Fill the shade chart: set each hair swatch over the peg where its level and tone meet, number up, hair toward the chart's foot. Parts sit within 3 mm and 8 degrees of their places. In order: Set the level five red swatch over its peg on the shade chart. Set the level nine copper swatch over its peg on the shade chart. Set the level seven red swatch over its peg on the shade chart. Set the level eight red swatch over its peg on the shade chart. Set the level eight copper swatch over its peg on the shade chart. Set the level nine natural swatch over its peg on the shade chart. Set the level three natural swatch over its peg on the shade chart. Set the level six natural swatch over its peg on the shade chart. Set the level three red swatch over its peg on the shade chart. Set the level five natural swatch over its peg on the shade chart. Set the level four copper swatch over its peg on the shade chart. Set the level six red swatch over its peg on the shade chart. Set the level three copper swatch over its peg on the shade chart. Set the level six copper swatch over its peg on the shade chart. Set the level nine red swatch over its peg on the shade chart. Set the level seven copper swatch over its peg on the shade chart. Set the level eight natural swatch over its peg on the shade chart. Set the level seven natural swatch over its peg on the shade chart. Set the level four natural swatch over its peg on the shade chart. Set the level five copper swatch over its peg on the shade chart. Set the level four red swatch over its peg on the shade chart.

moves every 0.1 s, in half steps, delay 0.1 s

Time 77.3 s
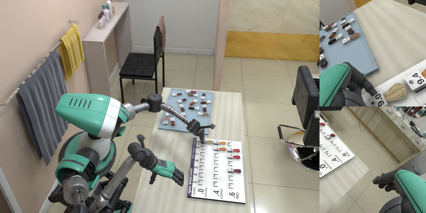C538 R503759457501600501599498510096t515488623i521606624m504606625r487607622l472604602e425767417 L560836596521598495483498402012t515473625i516437626m506455562r490457555l478458550e488795635

Lt501490497i501510497
L500502500t500497499i500503499
Lt500501500i500499500
L499502498t500501500i500498500
Lt500501500i500497500
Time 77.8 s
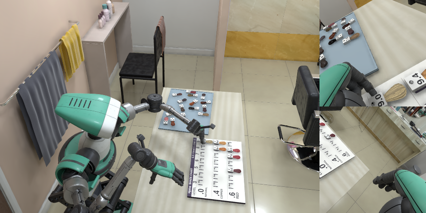C538 R503759457501600501599498510096t515488623i521606624m504606625r487607622l472604602e425767417 L560836596521598495483498402014t515475624i515437625m506455562r490457555l478458550e488795635

Lt500502500i500497500
Lt500505500i500492500m500500502r500501501l500501501
L500498500t500511500i500485500m500501506r500501502l501503503
L500482500t500513500i499483500r500501505l500501504
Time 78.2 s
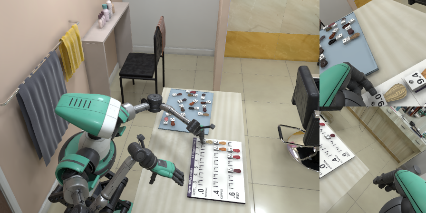C538 R503759457501600501599498510096t515488623i521606624m504606625r487607622l472604602e425767417 L560836596521598495483498402017t515476624i516434625m506455563r490457556l478458551e488795635

L500466503t500508500i499487500m500500506r500501504l501502504
L500462518501500502500t500500499i500498500m500500506r500502506l500501505
L498468541501500504500t500497500i500503500r500501505
L497470565501498504500t500497500i500505500m500501504r500501505l500500503
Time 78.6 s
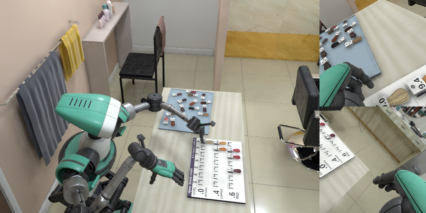C538 R503759457501600501599498510096t515488623i521606624m504606625r487607622l472604602e425767417 L560830598521598495483499402035t515487624i515418625m506456570r490459561l479461556e488794636

L499470582500498506500r500500502
L499480595501500507500r500500502l501500502
L497490602502500509500e458484538
L497498605504498507500e460484533
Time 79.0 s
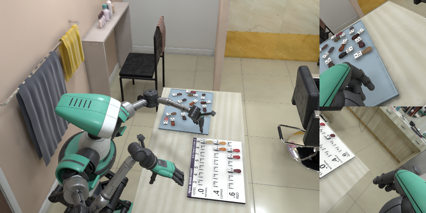C538 R503759457501600501599498510096t515488623i521606624m504606625r487607622l472604602e425767417 L560825615516599496483498401030t515484624i515423625m506457574r490460565l478461559e481791643

L497498605504498507500
L498500606502500509500
L498500606501500507500
L497498605502498506500
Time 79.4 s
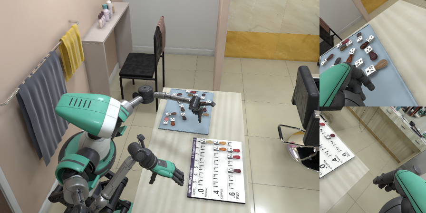C538 R503759457501600501599498510096t515488623i521606624m504606625r487607622l472604602e425767417 L560825638510600497484499401030t515484624i515423625m506457574r490460566l479461560e474788649

L497498605504498507500
L497504602504500507500
L498510593502500506500
L497518581501498504500
